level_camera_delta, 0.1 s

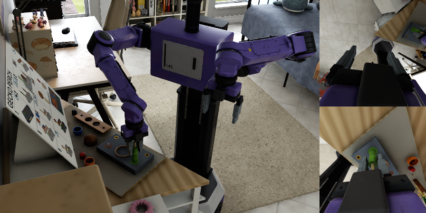R -68 903 1019, 0 100 0, -89 1 -46, 31. L 221 640 912, 1 100 2, -86 0 52, 94. Base. Camera 1006, 2 56 83, 100 -3 0

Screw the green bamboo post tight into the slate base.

R501500500499431500500 L500500500 B500500500
